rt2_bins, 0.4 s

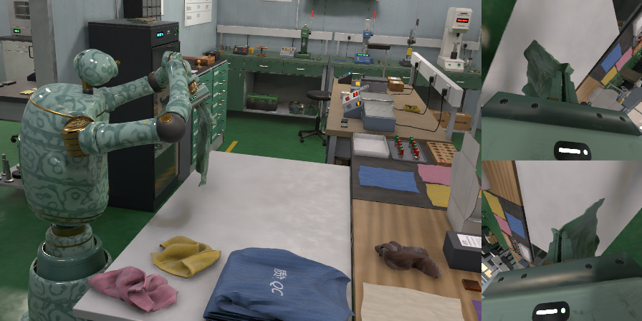R 526 -113 1151, 52 1 -85, -85 0 -52, 4. L 525 110 1148, 52 -1 -85, 85 0 52, 4. Base. Camera 254 -1764 1599, 22 91 -34, 97 -22 5

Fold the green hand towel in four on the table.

0 128 128 128 128 128 128 251 128 128 128 128 128 128 251 158 221 91
